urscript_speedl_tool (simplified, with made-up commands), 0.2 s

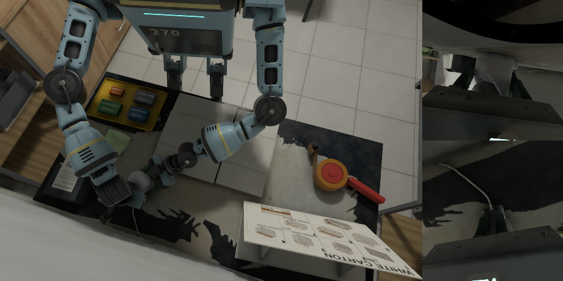R -283 944 180, 1 100 6, -94 -1 34, 11. L -268 940 233, -82 41 -39, 43 -1 -90, 70. Base. Camera 1727, -2 92 40, 100 2 0

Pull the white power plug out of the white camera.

right: speedl(in_tool([0.000, 0.002, -0.016, 0.00, 0.00, 0.00]), a=5)
right: rq_move(255)
left: speedl(in_tool([0.000, 0.000, 0.000, 0.00, 0.00, 0.00]), a=5)
left: rq_move(116)
set_base([0.000, 0.000, 0.00])
